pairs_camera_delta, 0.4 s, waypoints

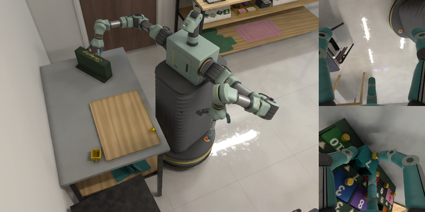R -476 -362 2081, -27 83 49, 96 27 7, 45, tips 0 -37 147, 19 11 144, -27 17 147. L 269 90 1404, -1 62 79, -67 -59 46, 142, tips 0 82 147, 71 -41 147, -71 -41 147. Base. Camera 1467, 1 -62 -79

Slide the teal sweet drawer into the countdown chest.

R: position x=+1 y=-2 z=+1 rotation rx=+0.1 ry=+0.1 rz=-0.2 grip=+4 thumb thumb_x=+0 thumb_y=-3 thumb_z=+0 index index_x=+2 index_y=+2 index_z=+0 middle middle_x=-2 middle_y=+1 middle_z=+0 | L: position x=+1 y=+1 z=+0 rotation rx=+0.0 ry=-0.1 rz=+0.1 | base forward=+0 left=+0 turn_left=+0.0
